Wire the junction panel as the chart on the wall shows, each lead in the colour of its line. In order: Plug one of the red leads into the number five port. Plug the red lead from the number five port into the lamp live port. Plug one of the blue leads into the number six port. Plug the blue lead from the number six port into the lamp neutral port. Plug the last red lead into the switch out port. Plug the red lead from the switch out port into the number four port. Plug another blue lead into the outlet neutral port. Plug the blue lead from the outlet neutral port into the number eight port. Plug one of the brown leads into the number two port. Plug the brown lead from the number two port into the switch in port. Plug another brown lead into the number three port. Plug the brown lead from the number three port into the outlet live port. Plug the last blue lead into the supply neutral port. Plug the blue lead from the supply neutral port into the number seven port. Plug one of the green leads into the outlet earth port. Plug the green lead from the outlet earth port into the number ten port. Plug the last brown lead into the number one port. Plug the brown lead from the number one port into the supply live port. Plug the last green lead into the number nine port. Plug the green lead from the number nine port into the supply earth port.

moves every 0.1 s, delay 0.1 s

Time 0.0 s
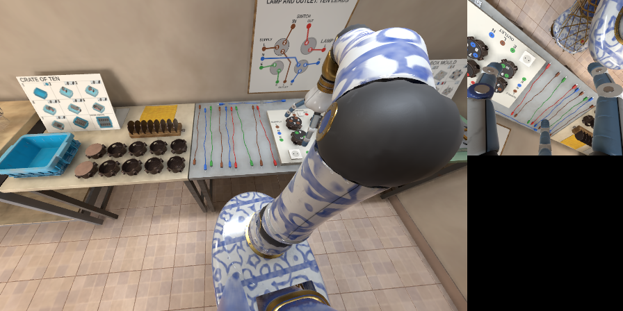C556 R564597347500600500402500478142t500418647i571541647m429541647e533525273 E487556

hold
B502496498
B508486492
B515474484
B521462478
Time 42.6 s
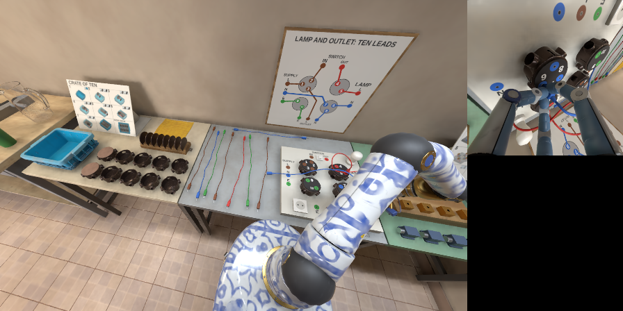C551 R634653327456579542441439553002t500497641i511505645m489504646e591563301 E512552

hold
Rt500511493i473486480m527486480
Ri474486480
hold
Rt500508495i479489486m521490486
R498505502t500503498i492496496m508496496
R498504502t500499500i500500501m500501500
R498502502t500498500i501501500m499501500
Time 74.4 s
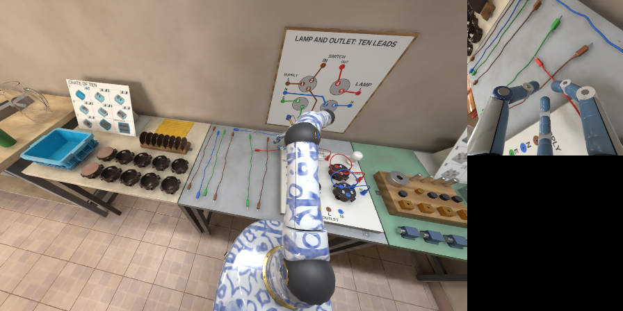C552 R558654395435575512576564508024t500481646i517510646m483510647e549579329 E512552

R477519507493508502500
R489517504
R496511501500500500500
R499504500
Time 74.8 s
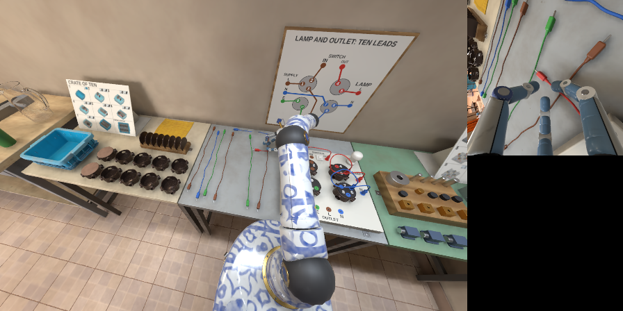C552 R547662398434574510574567488024t500481646i517510646m483510647e544584331 E512552

hold
hold
R484506500500498500500
R469513500500496500500
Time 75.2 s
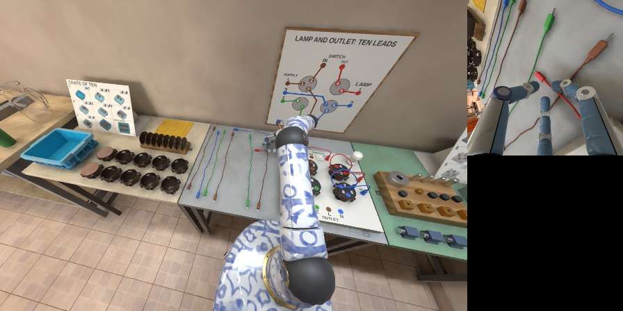C552 R547663398434574510574567488024t500481646i517510646m483510647e544584331 E512552

R472516500e482506501
R483515501
R492511501
R496508500
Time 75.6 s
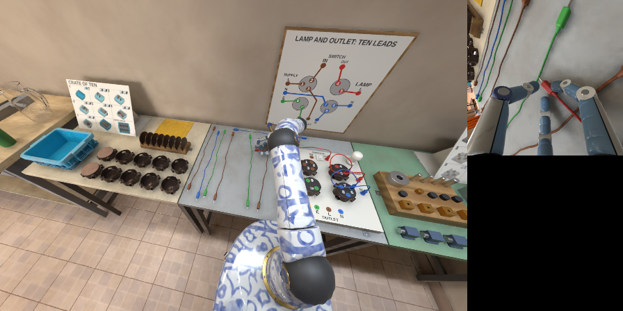C552 R536670398434574508574567491024t500481646i517510646m483510647e538587332 E512552

hold
R499503500i500501501
Rm499503501
Ri501503502m499503501
Rt500502500i499502501m501502501
Rt500505500i497500501m503500501
R500503500i497500501m504500501
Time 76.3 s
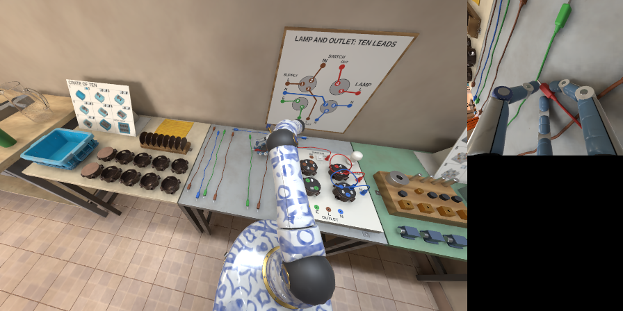C551 R536671399434574508574567491021t500481646i516508646m484507646e538588332 E512552

Rt500505500i496500501m504500501
Rt500505500i496500501m504500501
Rt500501500i499502500m502502500
Rt500506497i490497495m510497495
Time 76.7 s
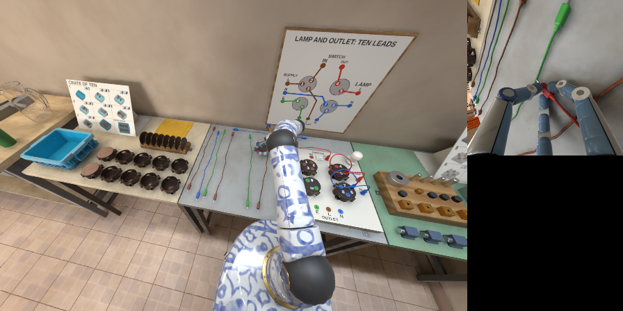C551 R536672399434574508574567491012t500487647i513505646m487505647e538588332 E512552

Rt500515491i479491486m522491486
R499500500t500522485i470486477m530486477
R500497499t500521486i471486477m530486477
R500496499t500517488i471487477m530487476
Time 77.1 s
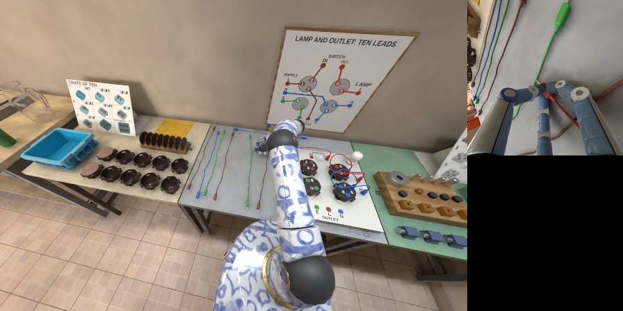C551 R535671399433574508574567491005t500492644i512503645m489503645e538588332 E512552

R500493500t500514491i470487477
R500487500t500512492i470487476
R501477500500500498500t500512493m530487475
R504468498499500495500
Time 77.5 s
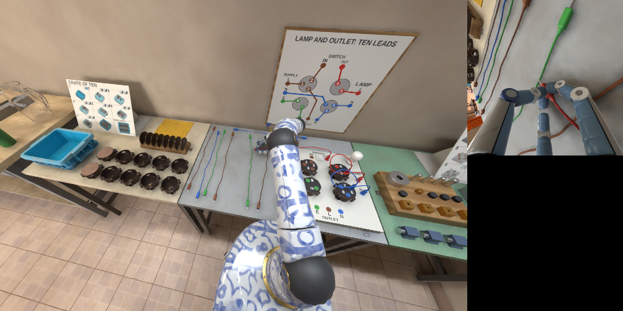C552 R535668398434574508574567491003t500495641i512503645m489503645e538586331 E512552

R517465492498500488500e487476490
R531467487496501482500t500511493i469488475m531488475
R541472482495501478500
R548477479495501477500
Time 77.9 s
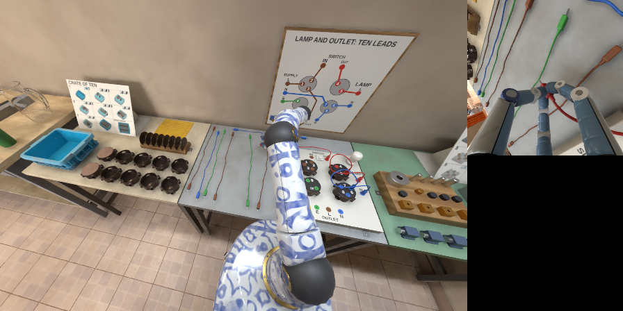C552 R543655395447584506584554489003t500495641i512503645m489503645e533576327 E512552

R552478478495501476500e487487490
R552479478495501475500t500510494i468489475m532489474e486492493
R551479477495501475500e486494494
R550479478495501475500e486496495
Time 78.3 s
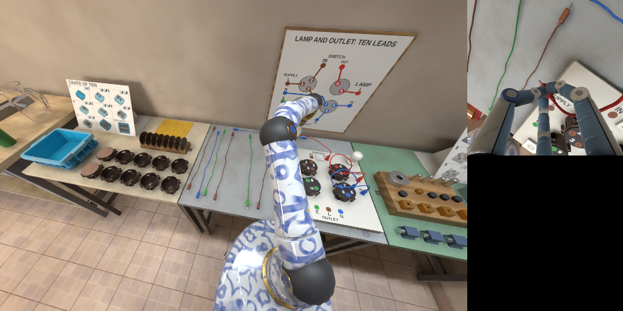C552 R565646386478598501596521484003t500495641i511503645m489503645e528569323 E512552

R551479477495501475500e486499496
R551480478495501475500t500509495i467489474m533489474e486503498
R551481478495501475500e486507500
R551481478495500475500e486509501
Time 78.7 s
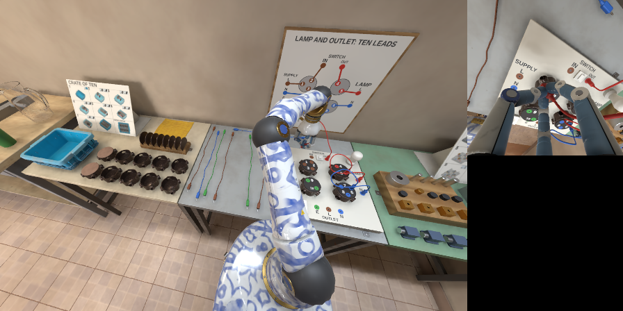C551 R588638376513599494597486483003t500495641i511504645m489503645e523568321 E512552

R551481477496500475500e487511502
R551484477496501475500t500508496i466489473m533489473
R551494478496501478500
R548506480497501483500
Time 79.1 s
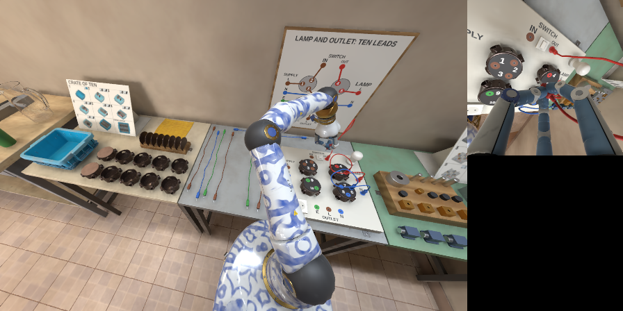C551 R611630366546588489586453483003t500495642i511504645m489503645e519571322 E512552

R534524486498500490500t500507496m534489472
R517536493
R506533498t500516490i470486477m530486477
R503523499e498514505
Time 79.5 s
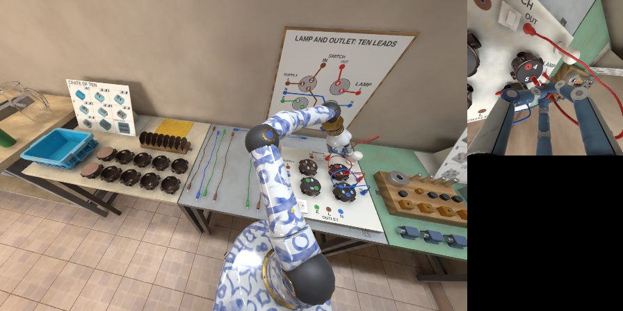C551 R626638360559580486578440485003t500495642i511504645m489503645e520579326 E512552

R501512499
R500505500
hold
hold
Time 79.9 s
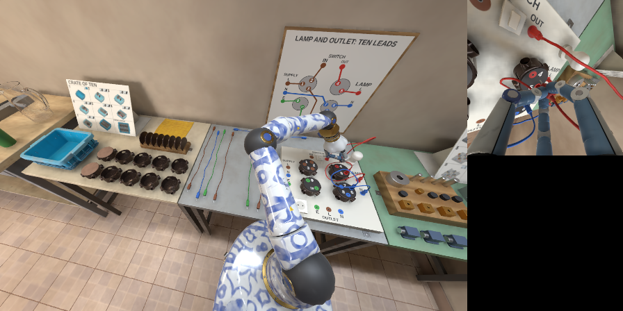C552 R626645360559579486578439485002t500497642i511504645m489503645e520582327 E512552

hold
hold
R501508497499501501500
R501515496498502501500
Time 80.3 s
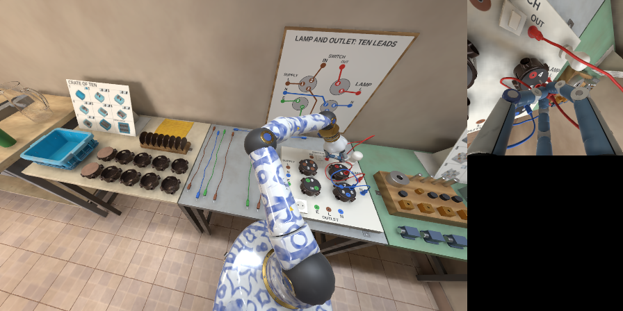C552 R626645360559579486578439485002t500497642i511504645m489503645e520582327 E512552

R501513497498502501500
R500508499
R500506500
R500506500
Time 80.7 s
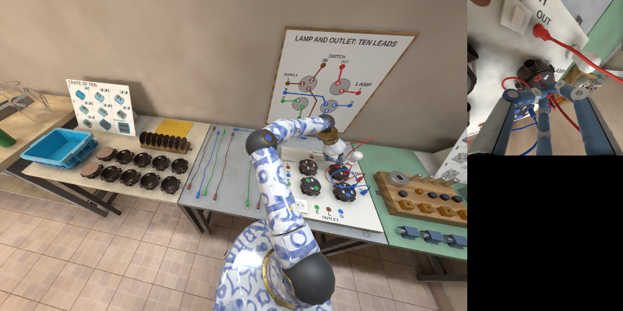C552 R626650358558580483578440484002t500497642i511504645m489503645e521585328 E512552

R501508500
R501509500
R501511500
R502511500
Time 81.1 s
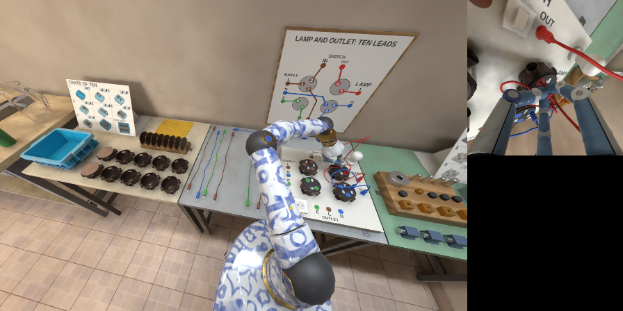C551 R627653359558580483578440484002t500497641i511504645m489504645e521587329 E512552

R502511500
R503511500
hold
hold
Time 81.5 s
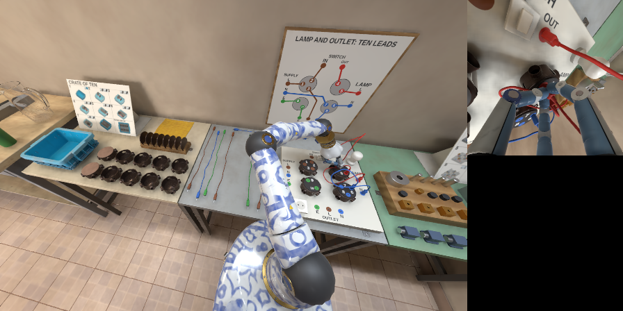C551 R627655359558579483578439484002t500498641i511505645m489505646e521588329 E512552

R503507500
hold
hold
hold
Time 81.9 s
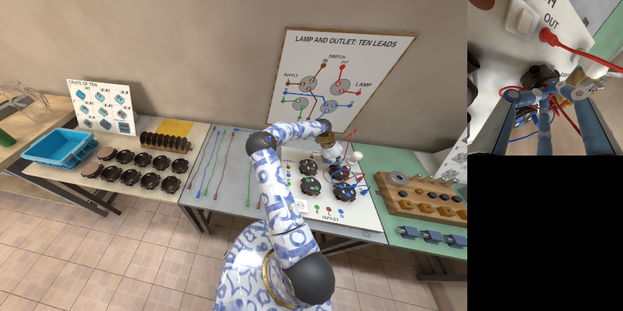C551 R627655359558579483578439484001t500498641i511505645m489505646e522588329 E512552

hold
hold
hold
hold
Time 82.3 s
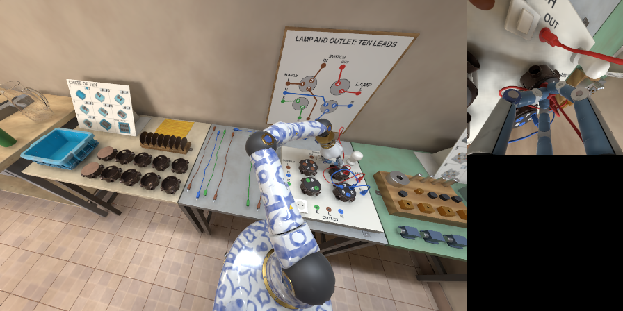C551 R627655359558579483578439484001t500498641i511505645m489505646e521588329 E512552

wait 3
R503506500t500512492i471485478
R503504500t500505497i479489486m521490486
R503503500t500491503i494498496m505499496
R503502500t500483506i505505501m495505501
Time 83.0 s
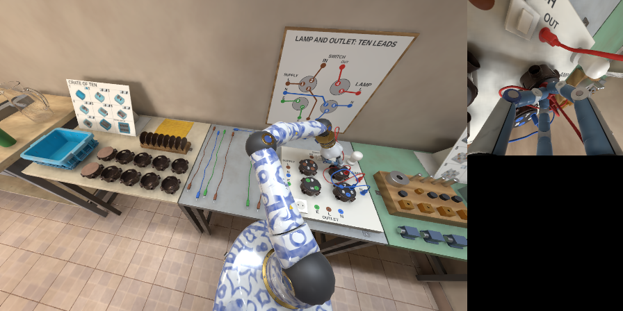C551 R627655359558580483578440484002t500497641i512505645m489504646e521587329 E512552

R503501500t500482505i506506501m494506501
R501500499t500486504i507507502m494507502
R499498500i504503501m495506501
R495495501t500492503i501501500m496504501
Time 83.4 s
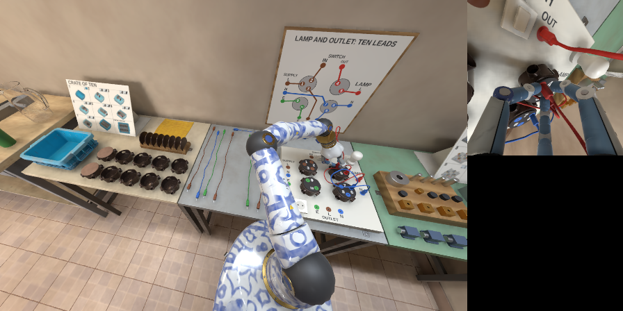C551 R627655358558580483578440484021t500484645i517510646m483509646e521587329 E512552

R490488502t500493503i499499500
R485479502
R482468502t500502500m499501501
R479461502499500501500t500503499m501499500e486484489
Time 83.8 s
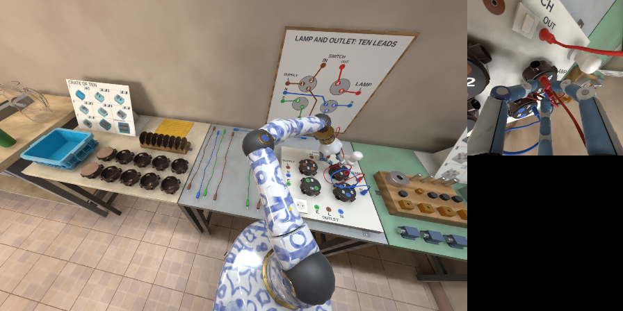C552 R622648359558580483578440484029t500476648i517510646m480512647e518584327 E512552

R467462500494496504500t500503499m502498500e483482486
R453468498489492508500e480480483
R443484495485489511500e479483482
R440499494483488513500t500501500e480487483
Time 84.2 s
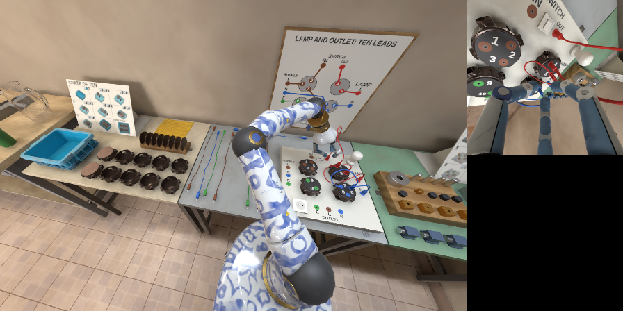C551 R606633359553582480583445497025t500479647i517510646m482511647e511576321 E512552

R437508493483487514500e481490484
R438511492484486515500e484491485
R438513492484486516500e486492485
R437513492485486517500e489493487
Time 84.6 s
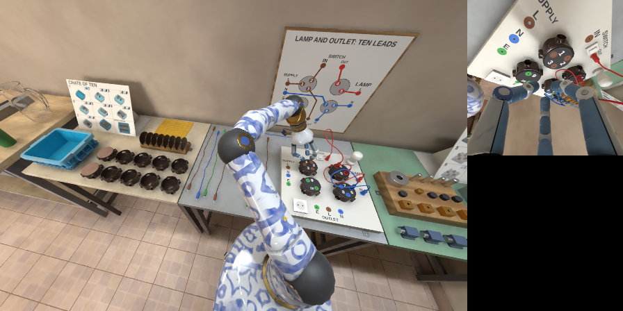C551 R578636356542586470590465527024t500480647i517510646m482510647e501571313 E512552

R437512492486486517500
R437512492486486517500
R437513493486486517500
R437513493487486518500e494498494
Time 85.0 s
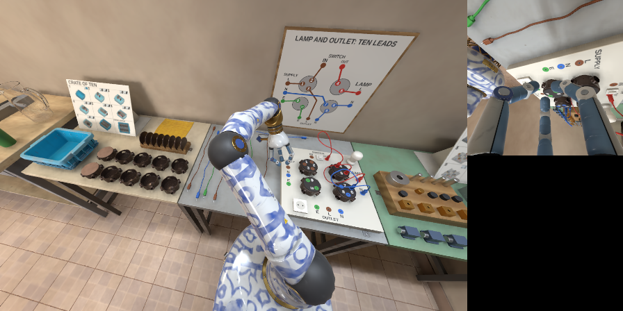C551 R551641352529587460586494550024t500480647i517510646m482510647e496568307 E512552

R437512492488486519500e494499495
R437512492489486520500e496500497
R437513493490486520500e497502499
R437513493490486520500e498504500
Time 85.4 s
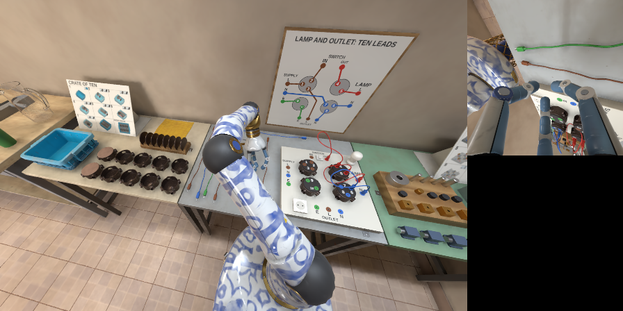C551 R523646348516585450571525566024t500480647i517510646m482510647e494568305 E512552

R437513492491486520500e498506502
R437513492492486521500e497508503
R437513492492487522500e497511505
R436513492492487522500e496515507
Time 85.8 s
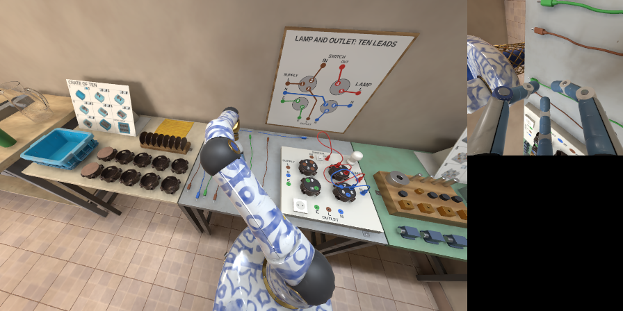C551 R496651345504581442545551573024t500480647i517510646m482510647e492570305 E512552

R437513492493488522500e497517508
R438514492495489521500e496519508
R444517493497493515500e493522506
R454518494e490522503
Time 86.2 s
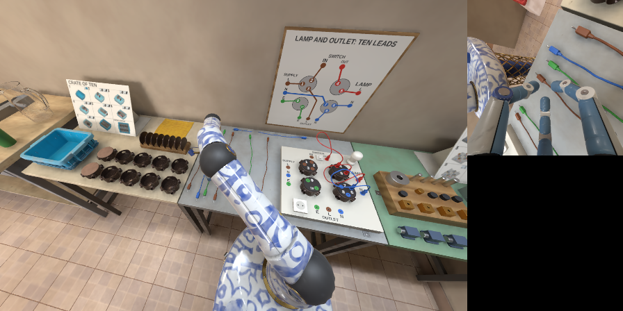C552 R469656341492575434515566574024t500480647i517510646m482510647e490577308 E512552

R470518496
R485517498500500502500
R495511499
R499505500
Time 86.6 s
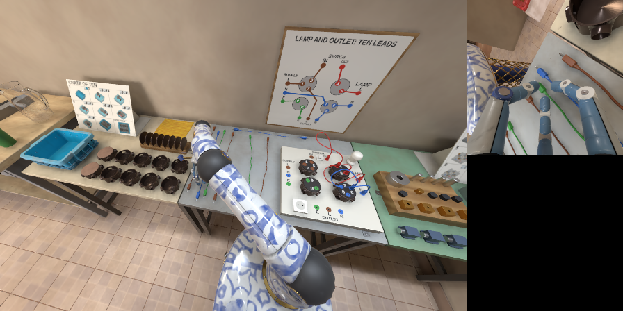C552 R458663340491574433511567573024t500480647i517510646m482510647e487586309 E512552

hold
R500501500
hold
hold
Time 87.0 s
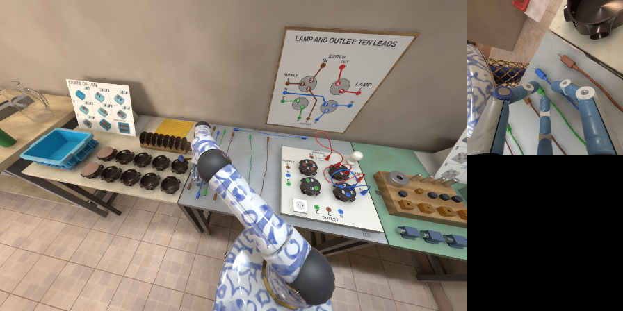C552 R458664340490574433511567573024t500480647i517510646m482510647e487586309 E512552

hold
Re506496504
Re512492507
R501500500e513492509
Re514492509
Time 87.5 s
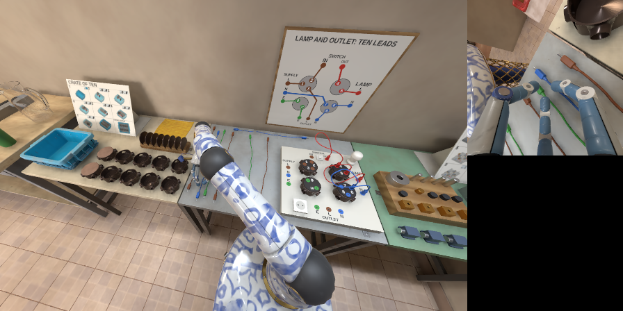C551 R458664340490574433511567573024t500480647i517510646m482510647e489585311 E512552

Re513494509
hold
hold
hold
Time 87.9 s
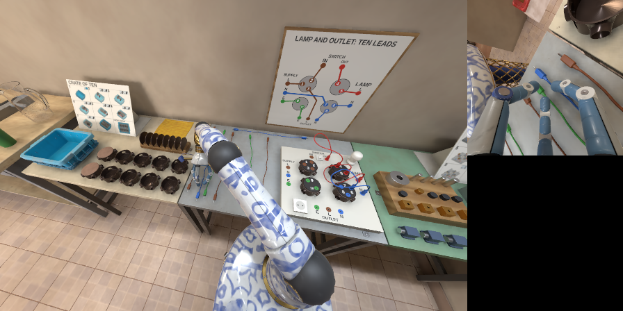C552 R458664340490574434511567573024t500480647i517510646m482510647e494582314 E512552

R500500500
R500502500
R499507499
R499512498500501500500
R499514497
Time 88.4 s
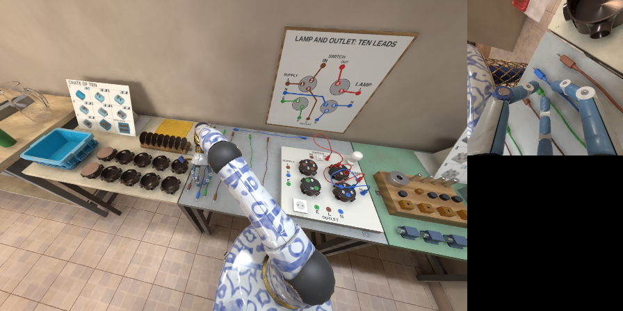C551 R458665340490574434511567573024t500480647i517510646m482510647e493583314 E512552

R500513494
R499508488
R498503483
R497501482
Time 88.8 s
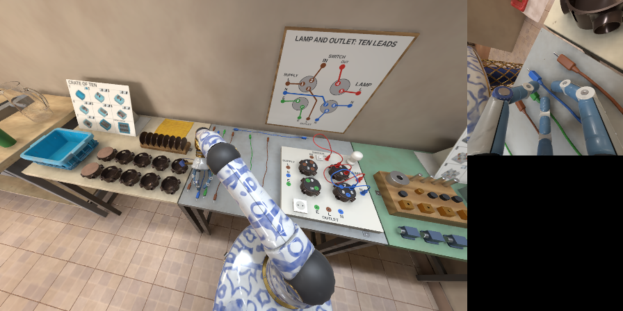C552 R457670337489574434512567573024t500480647i517510646m483510647e492583313 E512552

R497501483m500501500
R498501484
R498501488
R499501494i501502501
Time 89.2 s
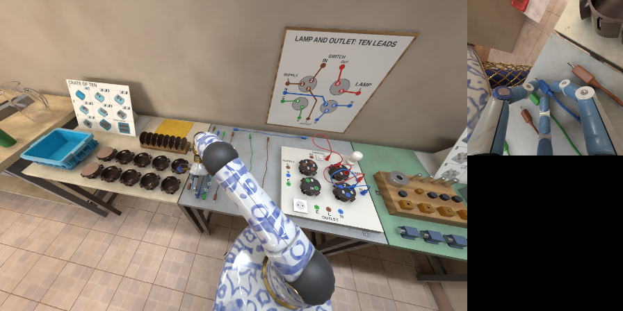C551 R456671330489574434512567573022t500480647i516509646m484509646e491578310 E512552

Ri502502501m499502501
Ri502503501
Rm498502501
Rt500504500i498500501m502500501
R500502500t500505500i496498501m503499501
Rt500506500i497499501
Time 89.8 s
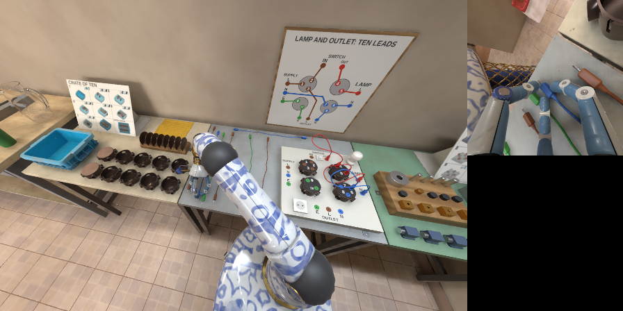C551 R456671328489574434512567573021t500481647i516509646m484509646e491577309 E512552

Rt500506499i496499500m504499500
Rt500505500m505499500
R499501500t500504498i493498497m507498497
Rt500512493i482492490m517492490
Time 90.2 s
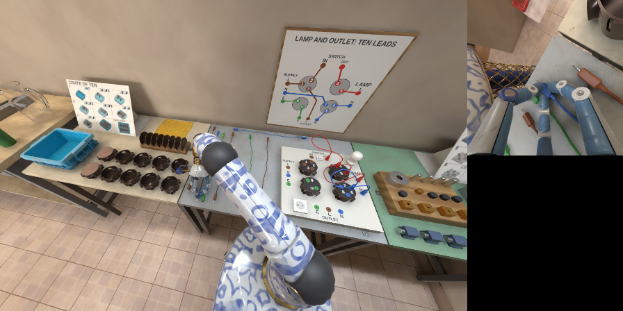C551 R456671328489574434512567573011t500488646i513506646m487506647e491578309 E512552

R500500500t500520488i472486481m527486481
R500498500t500520487i470485478m529485478
R500497501t500520488i470485477m530485477
R500495501t500517489i471486478m529487478
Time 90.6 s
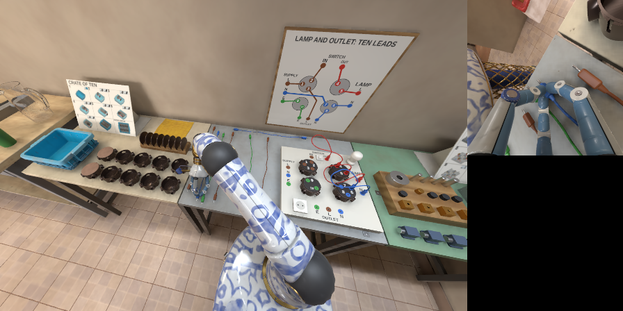C551 R456671328489574434512567573004t500494644i511503645m488503646e491578309 E512552

R500491501i472487479m528487479
R501485502501500500500t500514491i473487481m527488481
R501475506503500501500
R502464512507499502500t500513492i474488482m526488482
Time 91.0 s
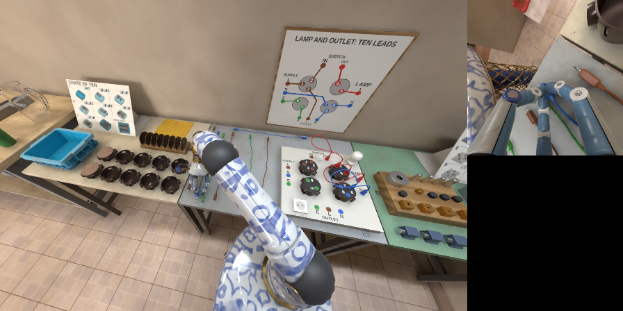C552 R456667329489574434512567573003t500496643i511503646m488503646e491575308 E512552

R504456520516498505500t500512492i475488482m526489482
R506450526523497507500i475489483m525489483
R507446530528497508500t500511493i476489483
R507445532530497508500m524489484e521455463
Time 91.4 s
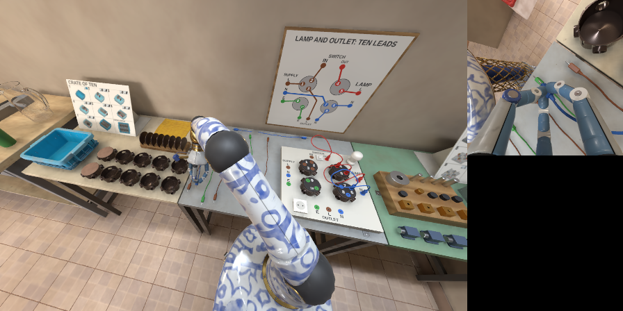C552 R457649337485586452506550587003t500496643i511503646m488503646e497560301 E512552

R507446532530496507500
R507446533531496506500
R507447533531496505500
R507447533531496505500
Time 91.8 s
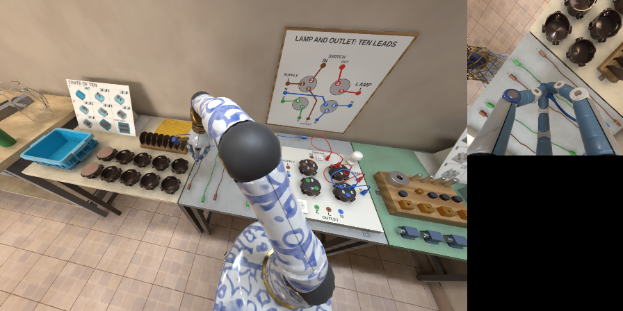C552 R460626353476597493498507600003t500496643i511503646m488503646e507542285 E512552

R506447533532496504500t500510494i477490484m524490484
R510448531532496503500
R519450525530496503500
R531456515524497501500
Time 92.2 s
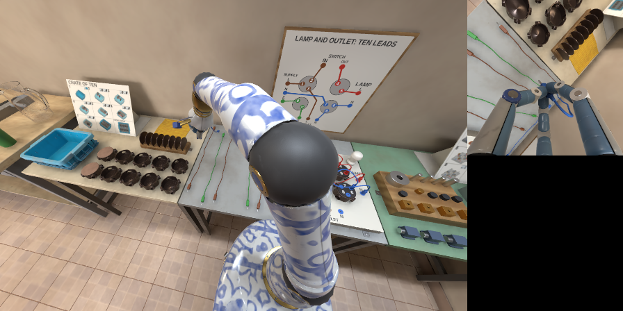C552 R463603368469588535493461592003t500496643i511503646m488504646e518533273 E512552

R544470499509496497500
R553484485496495493500
R557494477490495492500
R557498473489495492500
